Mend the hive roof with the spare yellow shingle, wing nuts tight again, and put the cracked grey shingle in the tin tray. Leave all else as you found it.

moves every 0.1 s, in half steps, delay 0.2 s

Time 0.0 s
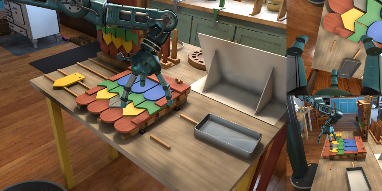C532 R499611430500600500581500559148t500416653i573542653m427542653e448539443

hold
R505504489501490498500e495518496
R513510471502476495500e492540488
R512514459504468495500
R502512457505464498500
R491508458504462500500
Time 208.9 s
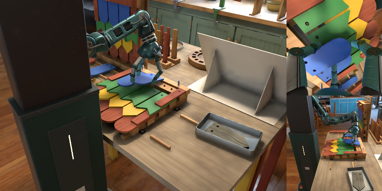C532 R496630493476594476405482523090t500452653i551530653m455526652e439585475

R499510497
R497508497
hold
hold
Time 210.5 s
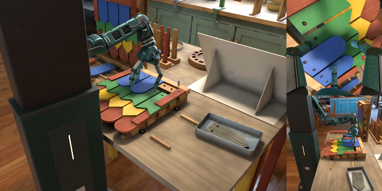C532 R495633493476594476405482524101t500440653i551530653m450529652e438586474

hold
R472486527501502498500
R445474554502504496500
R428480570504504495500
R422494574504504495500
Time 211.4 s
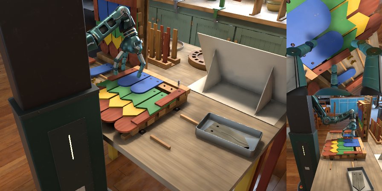C532 R474629515480596481405486527101t500441653i551530653m450529652e428588481

R424500575503504497500
R424500575504504495500
R424500575504504495500
R424500575503504497500
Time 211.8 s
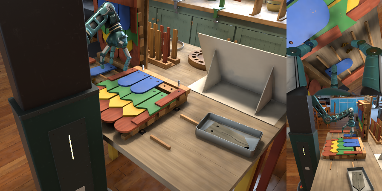C532 R458630531483597484405489529101t500441653i551530653m450529652e421587488

R424500575503504497500
R426506574504504495500
R435530565503504497500
R448554551505504498500
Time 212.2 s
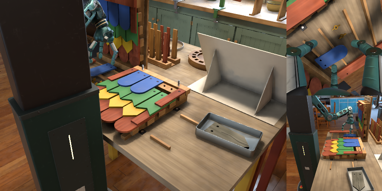C532 R442630547486598486406491532101t500441653i551530653m450529652e415582498

R471560529
R491552509502500501500
R501530498
hold
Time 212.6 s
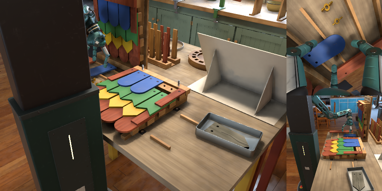C532 R434642554487598488406492533101t500441653i551530653m450529652e412579502

hold
hold
hold
hold
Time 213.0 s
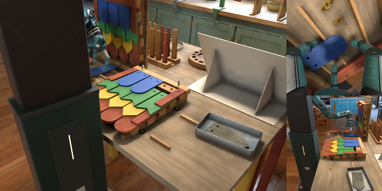C532 R435643554487598488406491533101t500441653i551530653m450529652e412580502

hold
R502512501
R502524501501498498500
R500530500
R498528499
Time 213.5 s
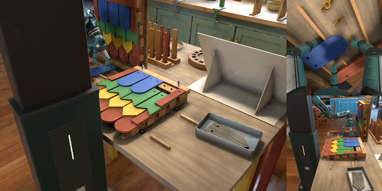C532 R435645554487598488406491533101t500441653i551530653m450529652e412579502

R500516500
hold
hold
hold
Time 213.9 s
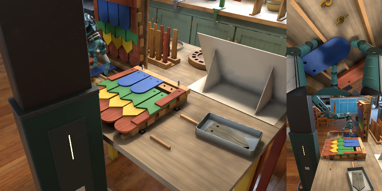C532 R435649554487599488406492532101t500441653i551530653m450529652e412579503

Rt500509500m512493501
hold
hold
Rt500505499m507496499
Rt500509498m510494498
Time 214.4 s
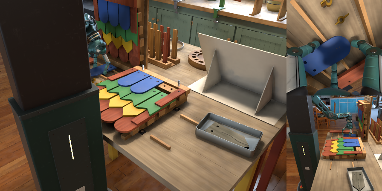C532 R435649554488599488406492532091t500446653i551530653m458525653e412579502

Rt500513497m514492497
Rt500516497m516491497
Rt500517498m518490497
Rt500519498
hold
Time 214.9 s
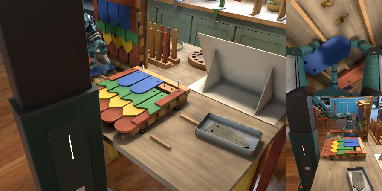C532 R435649554487599488406492532090t500448652i551530653m458524653e412579502

hold
hold
hold
R500492500
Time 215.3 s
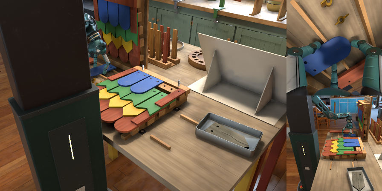C532 R435649554487599488406492532089t500450652i551530653m457525653e412579502

R500480500
R500466500
R500460500
R500472500
hold
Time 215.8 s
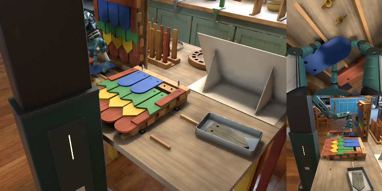C532 R435644554487599489406492532089t500450652i551530653m457525653e412580502

hold
hold
R500482500
R501464498
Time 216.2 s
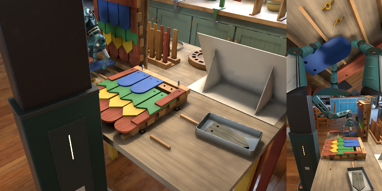C532 R435642554487599488406492532089t500450652i551530653m457525653e412580502

R508448493
R516442483499498502500
R539452463498498504500
R560472442496498505500
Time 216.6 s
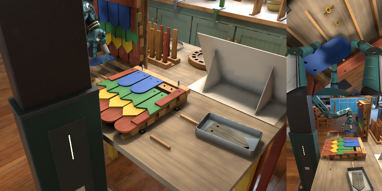C532 R437632552487599489405491532089t500450652i551530653m457525653e413581500

R574488430496498505500
R575496429496498505500
R575500429496498505500
R574500430497498503500
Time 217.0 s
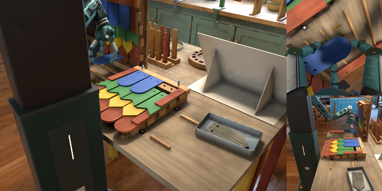C532 R451628539484598486405489530089t500450652i551530653m457525653e419585493

R574502430497498503500
R574500430496498505500
R575500429496498505500
R574500430497496503500
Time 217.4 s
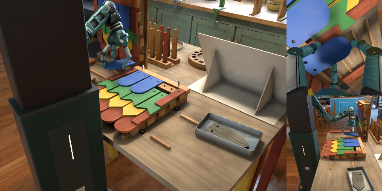C532 R466628524481597483405486529089t500450652i551530653m457525653e425587485

R574500430498496504500
R574500430497498503500
R575500429497498503500
R572500430497498503500
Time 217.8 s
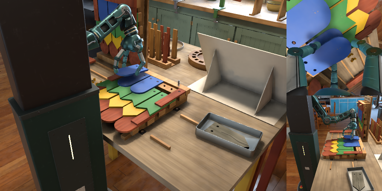C532 R482628509478596481405483528089t500450652i551530653m457525653e433587480

R572498430497498503500
R574498430497498503500
R574500430497498503500
R571500431497498503500
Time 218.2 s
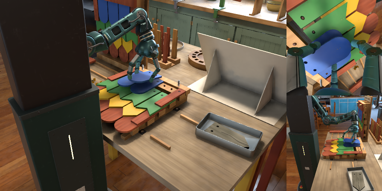C532 R498628493475594478406481527089t500450652i551530653m457525653e441584475

R559500443498498504500
R542500460499498502500
R523498480
hold
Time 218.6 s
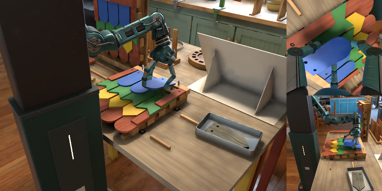C532 R510628481472593477406479526089t500450652i551530653m457525653e450580472

hold
R497500501
hold
hold
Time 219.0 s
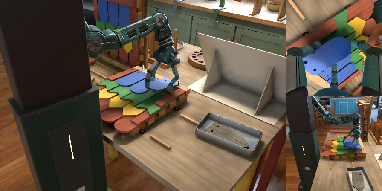C532 R511628480473593476406479526089t500450652i551530653m457525653e450580471

hold
R499510497
R495518496501500498500
R495518496
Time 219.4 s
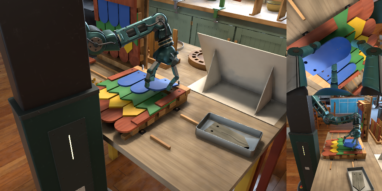C532 R511629480473593476406479526089t500450652i551530653m457525653e450580471

R498514499
R499510497
R497508497
R497504497
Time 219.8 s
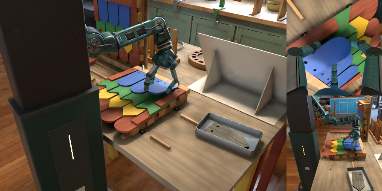C532 R510632480474594477406480526089t500450652i551530653m457525653e449581471

hold
hold
Rt500481499i505503500m485508500
Rt500473497m482511499
Rt500473496m482511498
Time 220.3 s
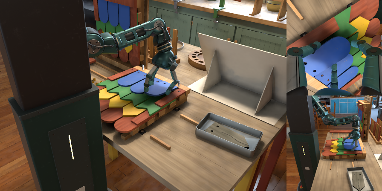C532 R510633479474594477405480526091t500449652i552530653m456525654e449581470

Rt500474493m488507498
Rt500484496m501500500
Rt500505503m504498501
R500500500t500516506
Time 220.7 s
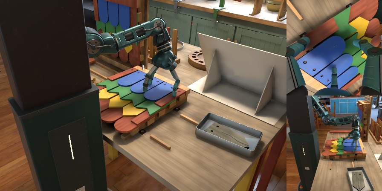C532 R510633479474594477405480526130t500416646i556532653m439535652e449581470

Rt500524506m503498500
Rt500530504
Rt500527503
Rt500524500
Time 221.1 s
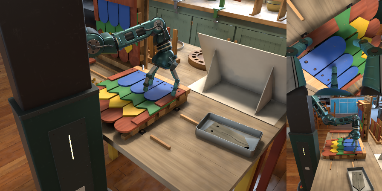C532 R510632479475594477405481526113t500436653i556532653m444533653e448581470

Rt500511498
Rt500491498
Rt500480499
R497498503t500488500i493496500m507496500
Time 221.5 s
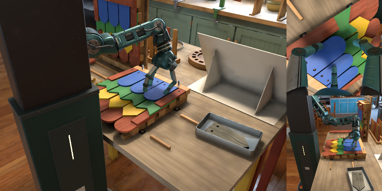C532 R510633479474594477405480526099t500456652i556532653m444532653e448581470

R470488522502490501500t500489500i498499500m502499500
R440480545504478500500t500490500i501501500m498501500
R418482559507470499500t500492500
R410492562509466500500t500497500
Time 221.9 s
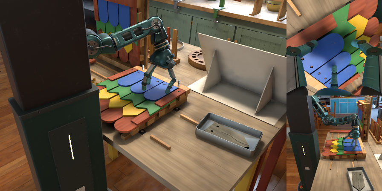C532 R504630484476594476404480518107t500438652i553531653m447531653e443585471

R409498564508466502500
R412500563506466501500
R412502563508466502500
R412502563508468502500
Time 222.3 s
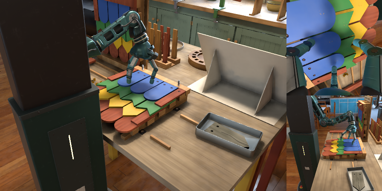C532 R485629497483596476402481492114t500434652i556532653m443533653e429591471

R414500564508468502500
R412500563508466502500
R412500563508466502500
R412500563508468502500
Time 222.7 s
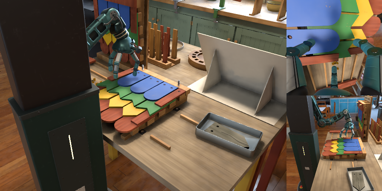C532 R467629511489597478407482467114t500435652i556532653m443533653e418594470

R414502564508468502500
R414500564508468502500
R412500563508466502500
R412500563509466500500
